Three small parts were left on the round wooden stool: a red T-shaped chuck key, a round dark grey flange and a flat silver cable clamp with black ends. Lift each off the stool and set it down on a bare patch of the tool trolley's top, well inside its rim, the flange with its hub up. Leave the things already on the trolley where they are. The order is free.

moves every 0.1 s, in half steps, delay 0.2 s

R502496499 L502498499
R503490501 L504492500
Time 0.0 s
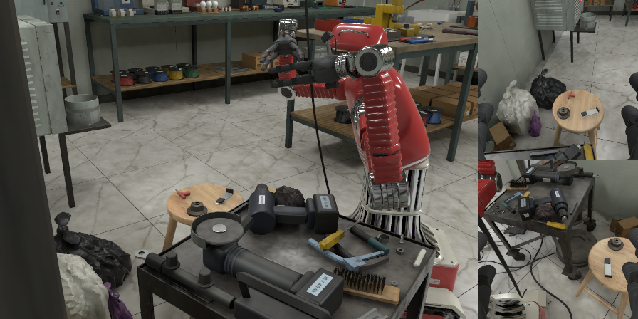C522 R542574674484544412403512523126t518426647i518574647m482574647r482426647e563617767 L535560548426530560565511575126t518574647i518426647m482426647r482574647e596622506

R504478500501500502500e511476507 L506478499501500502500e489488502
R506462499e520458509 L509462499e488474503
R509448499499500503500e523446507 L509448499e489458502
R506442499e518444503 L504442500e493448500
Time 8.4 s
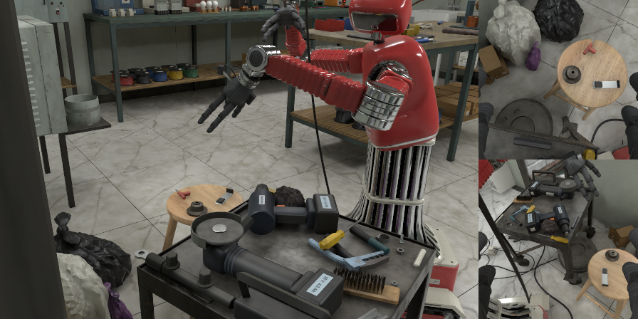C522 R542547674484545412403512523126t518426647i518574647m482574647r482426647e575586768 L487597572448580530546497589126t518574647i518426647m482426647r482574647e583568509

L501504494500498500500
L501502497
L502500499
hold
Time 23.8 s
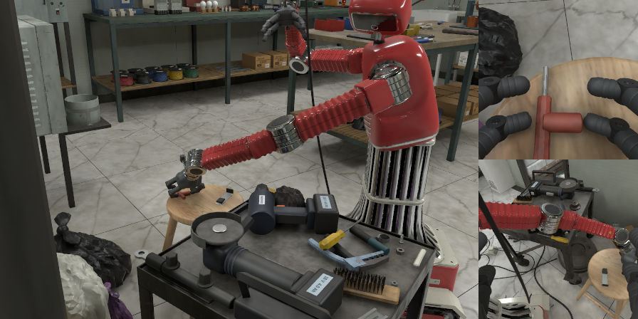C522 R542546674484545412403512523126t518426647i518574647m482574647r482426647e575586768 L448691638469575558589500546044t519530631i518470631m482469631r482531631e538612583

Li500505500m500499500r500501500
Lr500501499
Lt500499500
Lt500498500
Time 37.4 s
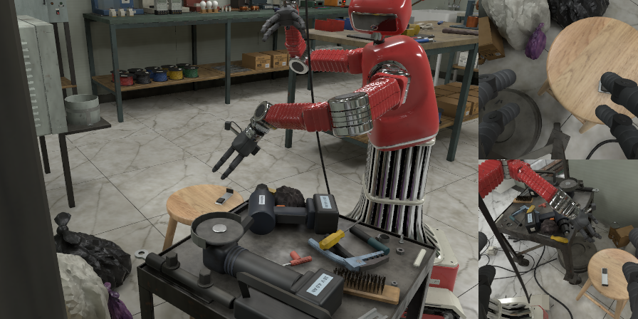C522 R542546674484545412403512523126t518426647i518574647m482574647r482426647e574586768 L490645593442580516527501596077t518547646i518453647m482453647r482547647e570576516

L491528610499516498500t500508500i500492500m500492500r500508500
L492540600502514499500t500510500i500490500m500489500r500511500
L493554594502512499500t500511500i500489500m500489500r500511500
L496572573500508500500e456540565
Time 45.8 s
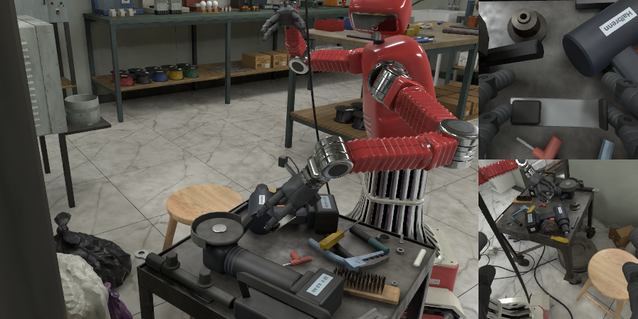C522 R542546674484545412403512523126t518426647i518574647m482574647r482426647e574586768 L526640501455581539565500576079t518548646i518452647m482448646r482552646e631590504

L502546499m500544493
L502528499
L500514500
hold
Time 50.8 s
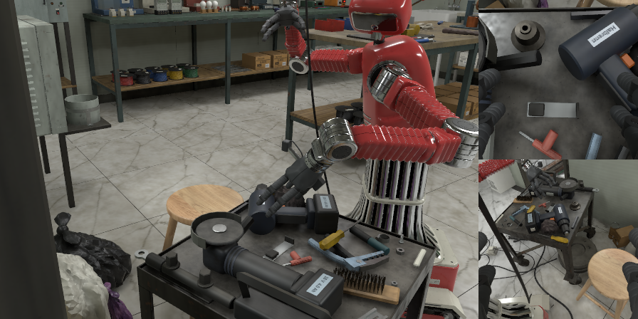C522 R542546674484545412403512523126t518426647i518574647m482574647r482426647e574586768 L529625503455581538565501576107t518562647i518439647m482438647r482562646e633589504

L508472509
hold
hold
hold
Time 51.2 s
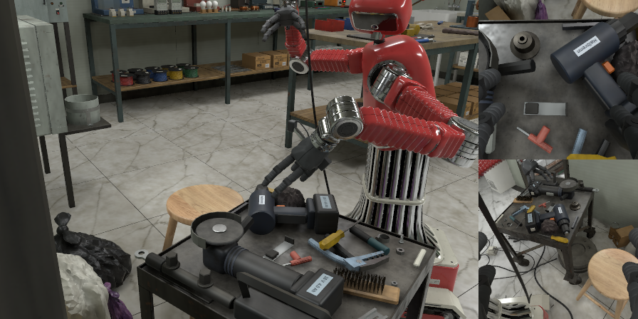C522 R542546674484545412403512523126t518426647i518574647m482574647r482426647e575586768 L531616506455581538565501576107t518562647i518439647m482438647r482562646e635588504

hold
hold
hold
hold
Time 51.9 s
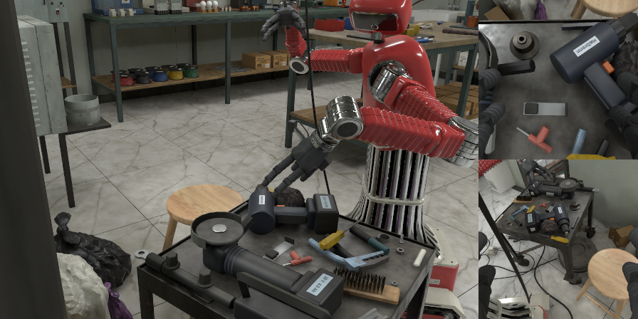C522 R542546674484545412403512523126t518426647i518574647m482574647r482426647e575586768 L531616506455581538565500576107t518562647i518439647m482438647r482562646e635588504

done
